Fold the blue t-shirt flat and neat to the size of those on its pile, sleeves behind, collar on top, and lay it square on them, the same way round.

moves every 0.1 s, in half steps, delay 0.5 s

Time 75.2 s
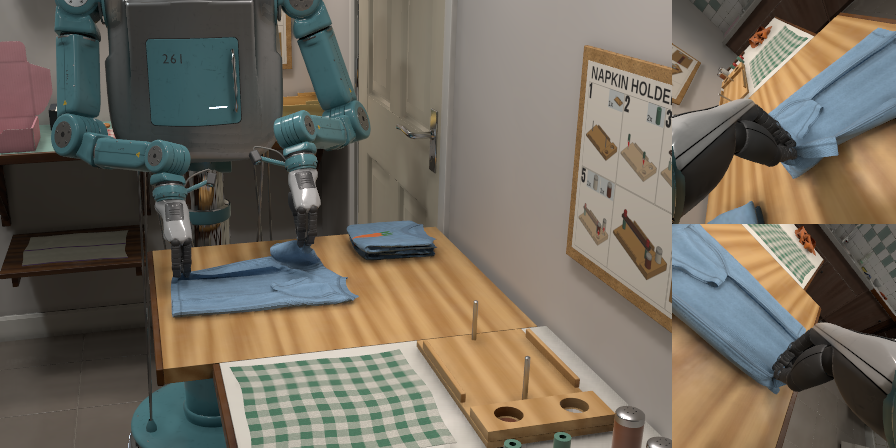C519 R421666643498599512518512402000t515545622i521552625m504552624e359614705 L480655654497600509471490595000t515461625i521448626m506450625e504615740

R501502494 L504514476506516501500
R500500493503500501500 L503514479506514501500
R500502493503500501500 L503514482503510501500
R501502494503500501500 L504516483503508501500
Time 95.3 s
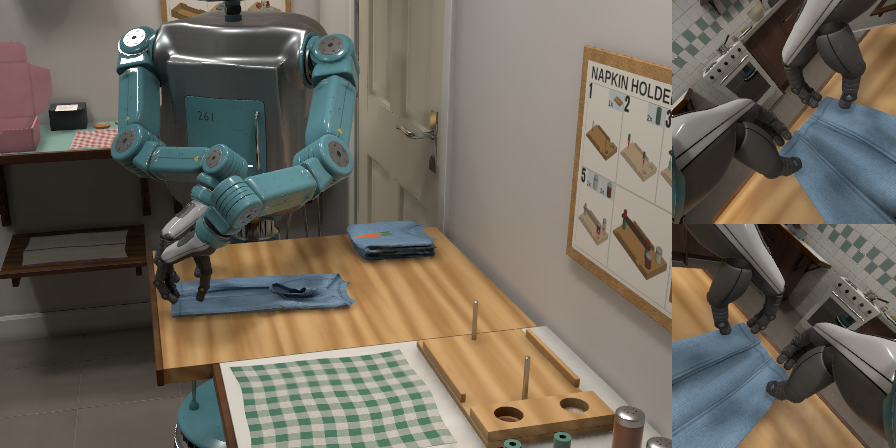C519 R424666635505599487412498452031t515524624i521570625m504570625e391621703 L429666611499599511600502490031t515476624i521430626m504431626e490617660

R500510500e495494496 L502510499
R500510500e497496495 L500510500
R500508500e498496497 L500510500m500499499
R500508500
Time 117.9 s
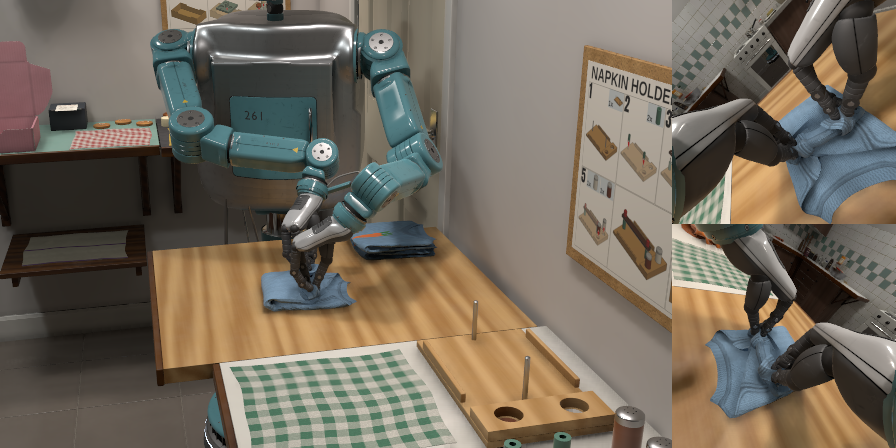C519 R483664643515597480434495425000t515540625i523552626m503548623e422609689 L485664620494600503599506514000t517462625i523448626m508450625e537622684

Rt500483500i500520500m500524503 Lt499517500i500480501m499476502
Rt500473500i500526499m501527502 Lt500526500i499477500m499473502
Rt501470501i498525498m501520501 Lt500528500i499475498m499480500
Rt500485500i499513499m501511500 Lt500514499i499487498m499489499
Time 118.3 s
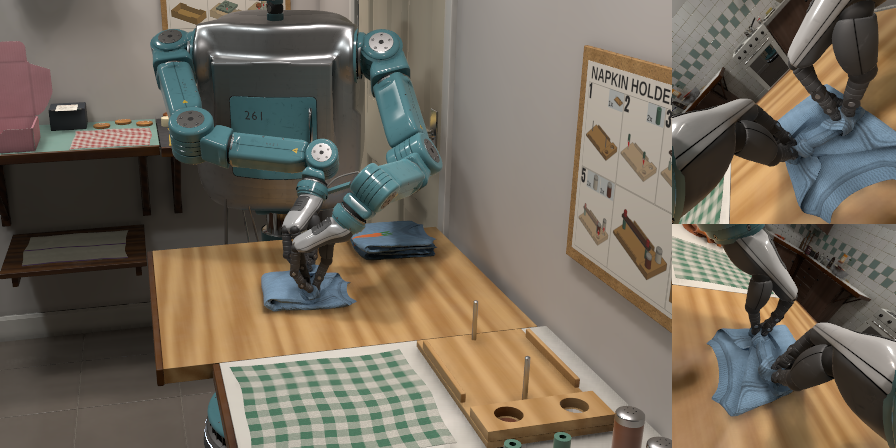C519 R483664643515597480434495425000t515540625i522552626m503548623e422610689 L485664620494600503599505514000t516462625i523448626m507450625e537622684

Rt500496500 Lt500504499
Rm500502500 Lm500498500
Ri500499500
hold
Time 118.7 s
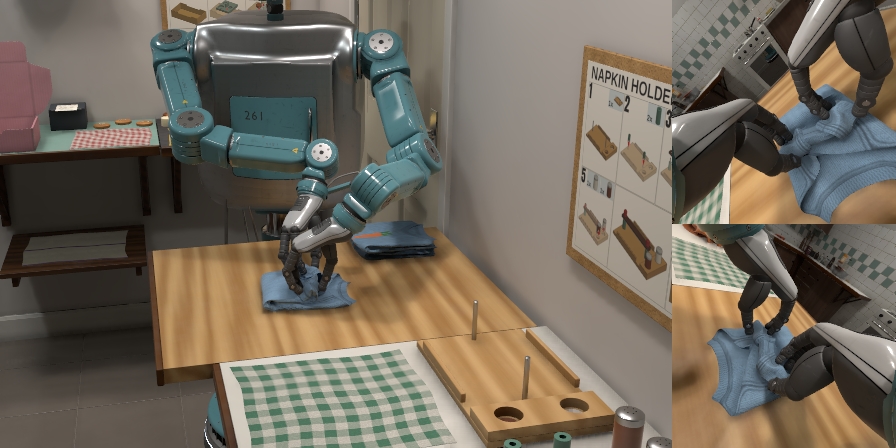C519 R483664643515597480434495425044t515517624i522576626m504576625e422610689 L485664620494600503599505514043t515483625i521425626m504424626e537622684

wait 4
L500500500499500498500
R498498501503500498500 L500498500501500497500
R498496504504502495500 L500496500501500494500
R498494504504502495500 L497494499500502493500
R498494504504502495500 L497494499502502492500
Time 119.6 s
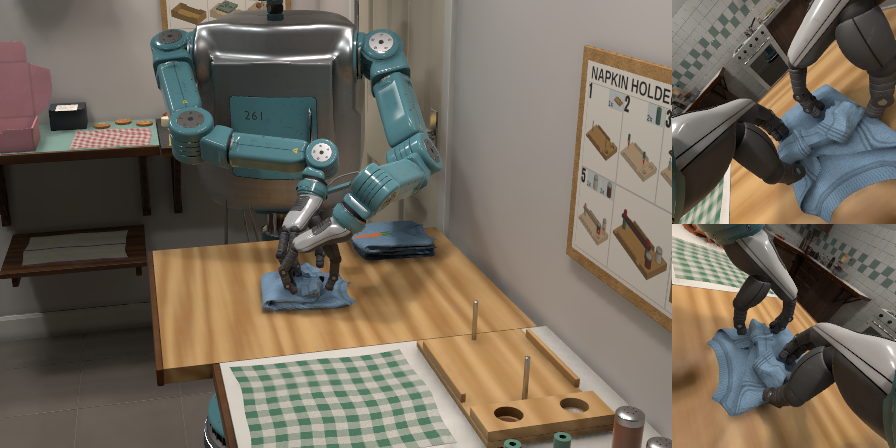C519 R483664643515597480434495425052t515513624i521580625m504581625e422610689 L485664620494600503599505514053t515487624i521420625m504420625e537622684

R497494502507502496500 L497494499502502492500
R496494505507502496500 L499494498502500492500
R496494505506502494500 L500494500502500492500
R496494505506502494500 L500494500502502492500
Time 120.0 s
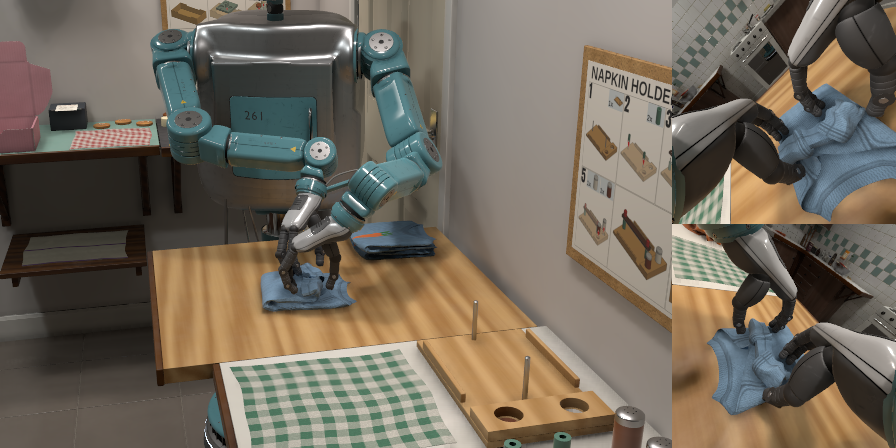C519 R482663643517597482433498426052t515513624i521580625m504581625e421610689 L485663620498600503599502514053t515487624i521420625m504420625e537622683

R498496504506500494500 L497494499500502493500
R498496504507500496500 L497496499500500493500
R498496504505502497500 L498496501501500494500
R498496501503502498500 L500496500500502496500
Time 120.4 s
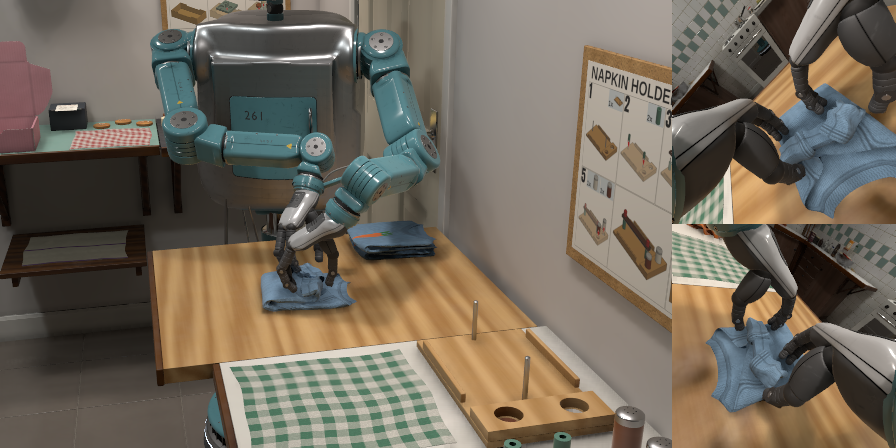C519 R482662644520597486432504427052t515513624i521580625m504581625e419610689 L485662620504600504599496513053t515487624i521420625m504420625e536620682

hold
R500500500 L499500498500500500500
hold
hold
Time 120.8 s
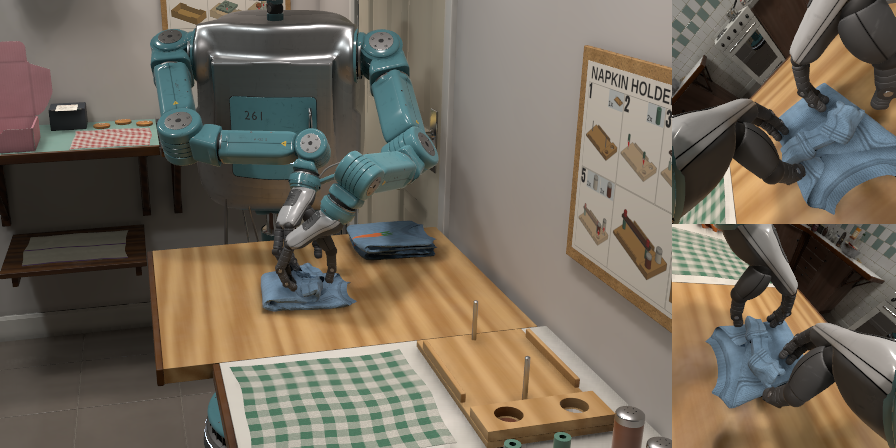C519 R481661645524597490432509428052t515513624i521580625m504581625e417610688 L485661620509599505599491513053t515487624i521420625m504420625e534618680

R497504499501498497500 L498502501501500497500
R496506500502496496500 L496506500501500494500
R491508501504496495500 L493508500500500493500
R491508501507494496500 L494508499500500493500
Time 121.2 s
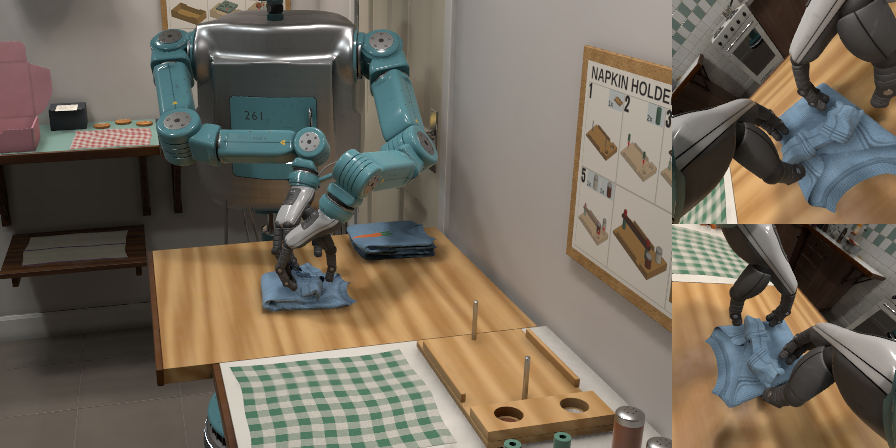C519 R481661646524597491432510428052t515513624i521580625m504581625e417610688 L485661619510599505599490512053t515487624i521420625m504420625e534618680

R491508501505494497500 L496508500501500494500
R496506500504496495500 L497508499501500494500
R504504502502496496500 L506504501
R511502502 L513500501
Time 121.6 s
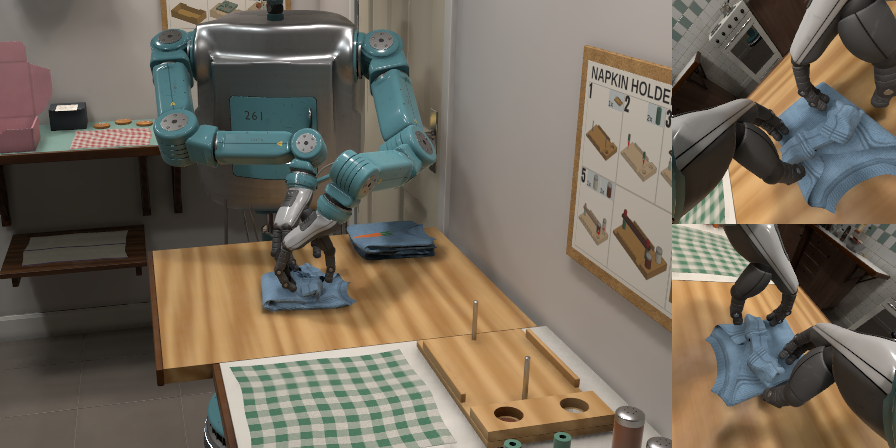C519 R480662646527596493433513427052t515513624i521580625m504581625e415611688 L484662619513599505598486512053t515487624i521420625m504420625e533617680

R517500504501496502500 L518500503
R518500503 L518500503
R518500503500498500500 L518502503
R518500503499496498500 L518502503
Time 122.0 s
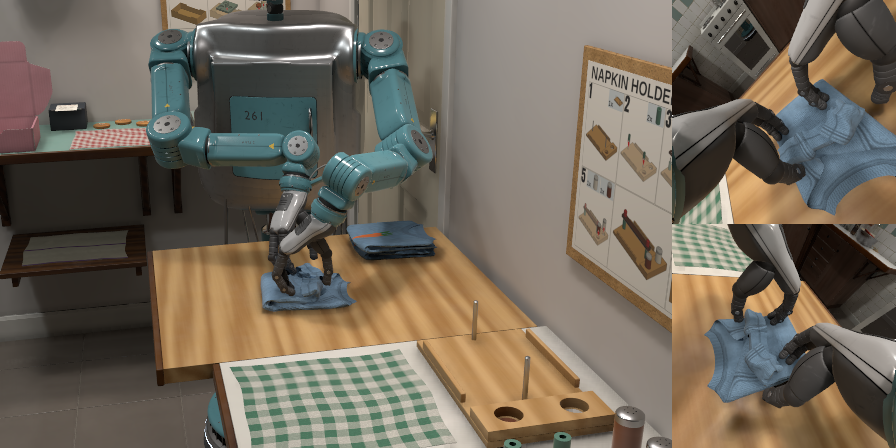C519 R480663646530595497436517425052t515513624i521580625m504581625e412612688 L484663619517598506598483512053t515487624i521420625m504420625e532617679

R516500502 L518500503
R517500504500496500500 L518498503
R518500503 L518500503
R518500503500498500500 L518500503
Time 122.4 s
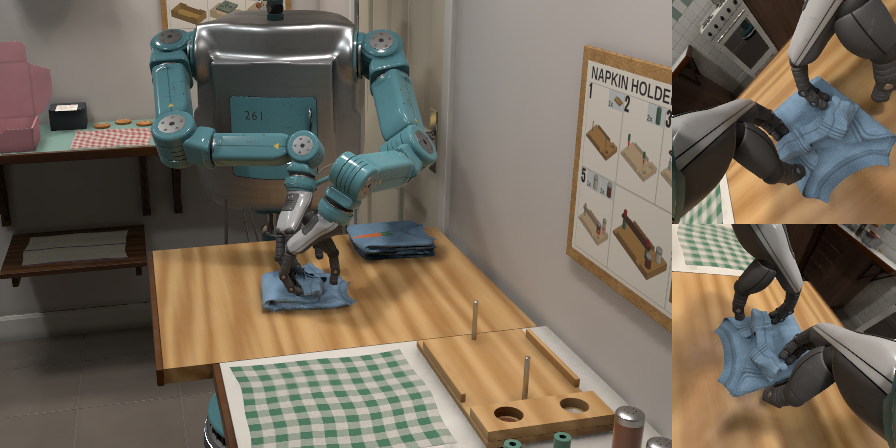C519 R483663647529596498438517423052t515513624i521580625m504581625e415611689 L488663620517598505598483512053t515487624i521420625m504420625e534618680

R518500503500496500500 L518500503
R516500502 L517500501
R508500502 L510500501
hold
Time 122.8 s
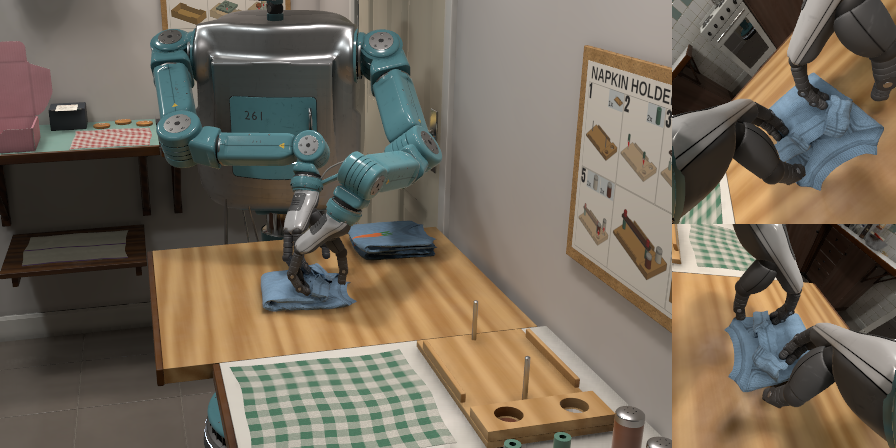C519 R487663647530596498440517422052t515513624i521580625m504581625e418611689 L492663620517598505598483512053t515487624i521420625m504420625e537618681

hold
hold
R507500500500498500500 L508502502
R516502502 L516502502
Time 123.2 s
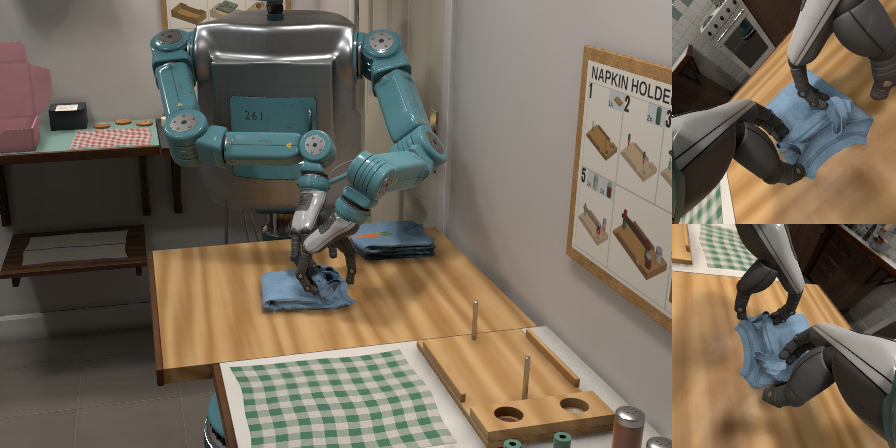C519 R490663648529596499441517421052t515513624i521580625m504581625e421611690 L495663621517598505598483512053t515487624i521420625m504420625e539618682

R518502503500496500500 L518500503
R517500504499496498500 L518500503
R517500504e513492501 L517500504
R518500503499498498500 L518500503500498500500
R517500501500496500500 L518500503
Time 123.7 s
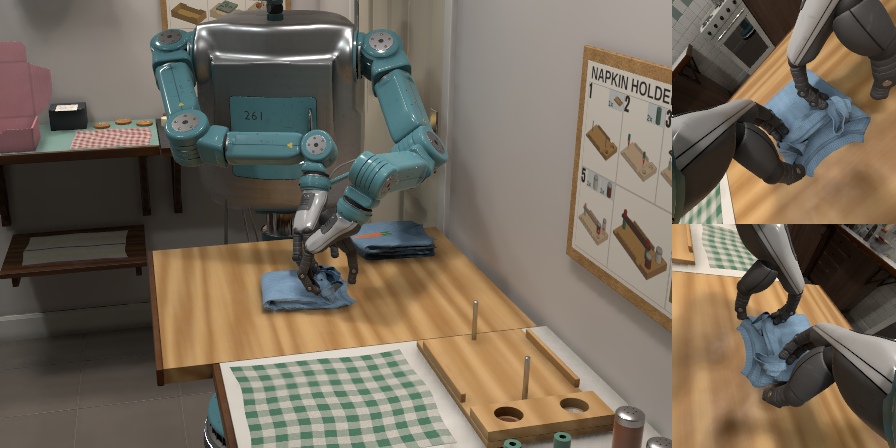C519 R492663648530596499442517420052t515513624i521580625m504581625e422611690 L496663621517598506598483512053t515487624i521420625m504420625e541619682

R518500503500496500500 L518502503
R517500504 L518500503
R517500504497498499500 L519500504
R517500504499496498500 L519500504
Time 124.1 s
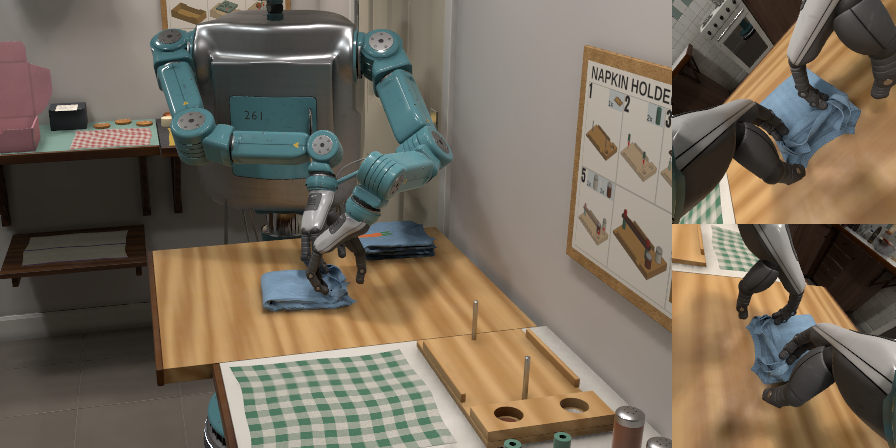C519 R495663649530595499444517419052t515513624i521580625m504581625e425610690 L500663622517598505598483512053t515487624i521420625m504420625e543619683

R516502502500496500500 L516500502500498500500
R510502501 L510500501
hold
hold
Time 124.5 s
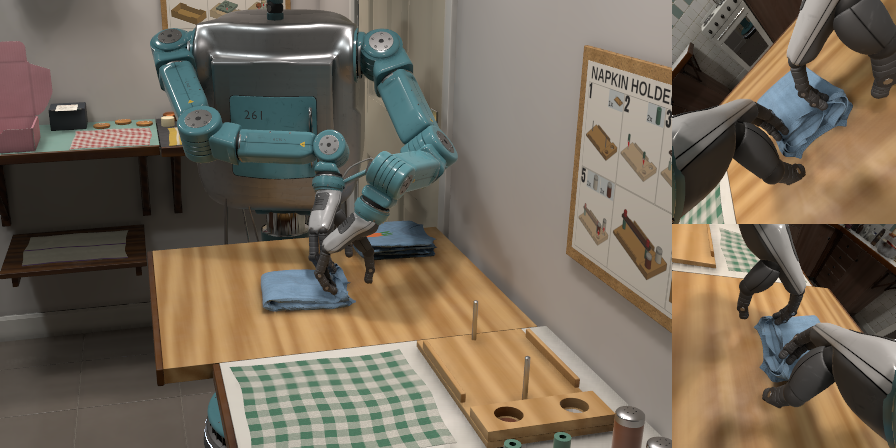C519 R499663649530595499446517418052t515513624i521580625m504581625e428609691 L504663622516598506598483513053t515487624i521420625m504420625e546619685

hold
hold
hold
R500494500t500503500i500497500m500497500 L500496500t500496500i500503500m500503500
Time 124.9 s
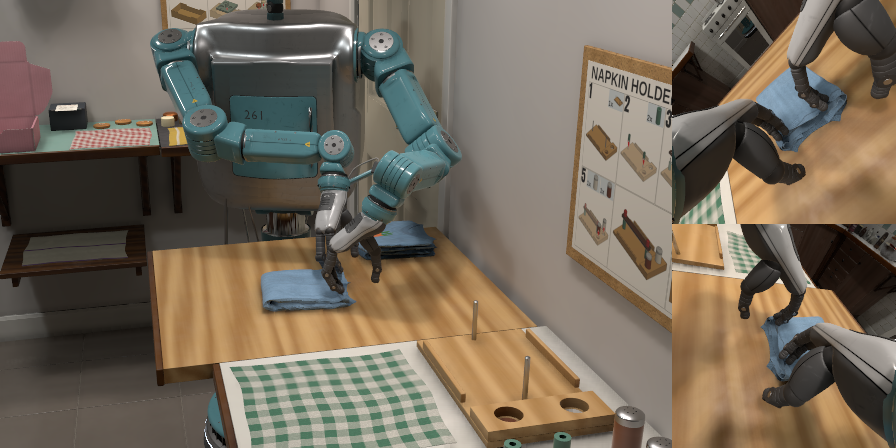C519 R501663650530595500447517417052t515513624i521580625m504581625e430609692 L506663623516598506598483514053t515487624i521420625m504420625e547619685

R503488501t500505500i500495500m500495500 L503488501t500495500i500505500m500505500
R503482501t500505500i500495500m500495500 L503482501t500495500
R503480501i500498500m500499500 L500480500i500501500m500501500
R497476499500504500500t501513498i500492499m500496499 L497476499502502499500t501487498i500507499m500503499
R491474497500508500500t500502500i500499500m500499500 L493474500503504501500t500501500i500500501m500500501
R483474492501512502500t500509498i500493499m500495499e494478487 L484476498503504501500t500492499i500506500m500504500
R476476489501512502500t499495501i500503501m500500501e488470481 L477476498504502500500t499504501i500499500m500500501
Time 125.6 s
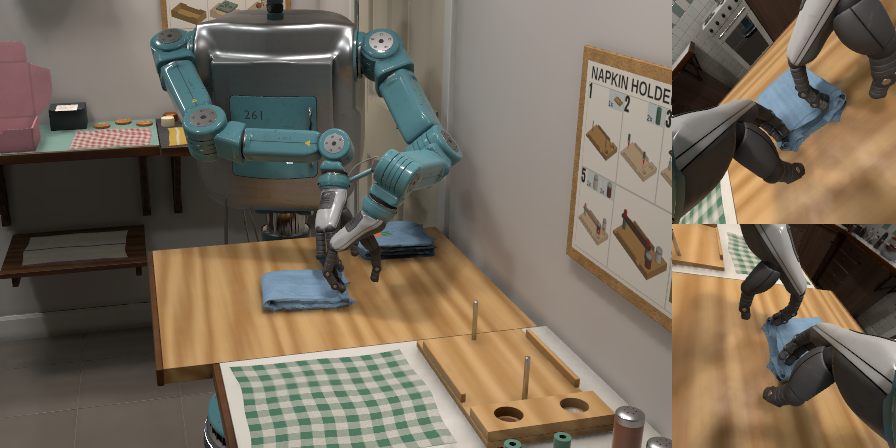C519 R501662650531595500447517417045t515517624i521576625m504577625e430608692 L507662623517598506598483514045t515484624i521423625m504423625e548619685

R471478488501512502500e482476483 L475478497504502500500i500499500
R472482490501510502500 L476482499503504501500m500499500
R484490494 L486490500
R496496498
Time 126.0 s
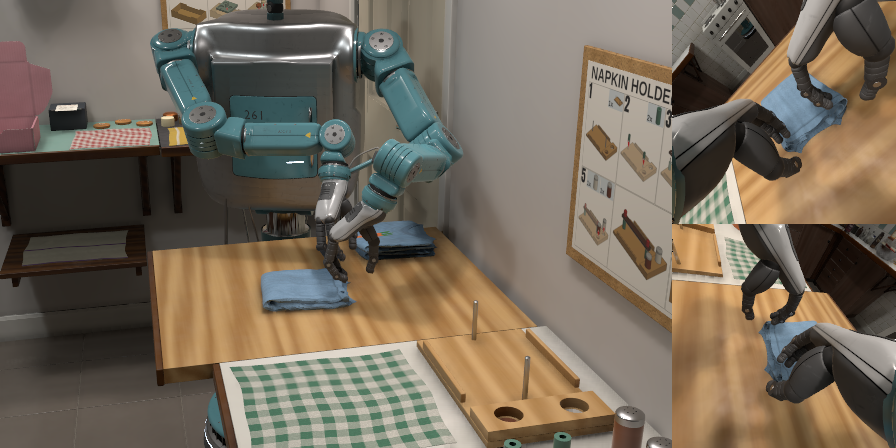C519 R500657649530595499444517419034t516524624i521572625m504574625e429606690 L506657623516598506598483512037t516478623i521426625m504425625e547617683

L500500500t500501500
hold
hold
B500500495
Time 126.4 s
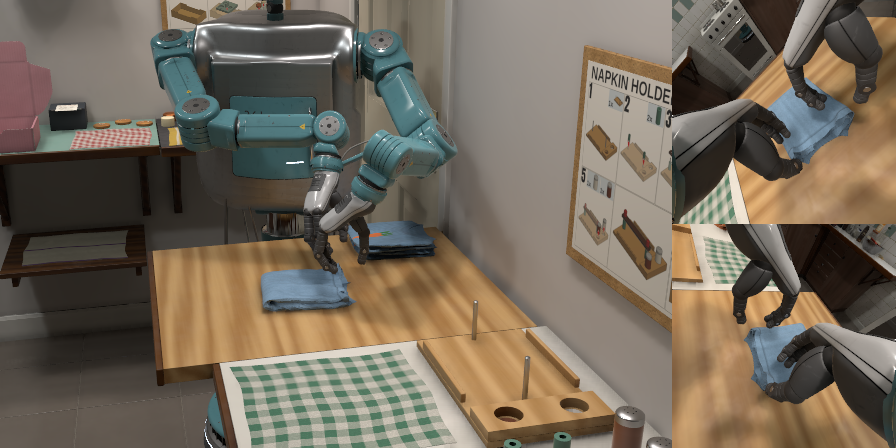C519 R495652647529596497438517424039t515520625i521574626m504574626e426602688 L501652622517598508598483509039t515480624i521426625m504426626e544615681

B501501481
B502501464
B503502453
B503502455
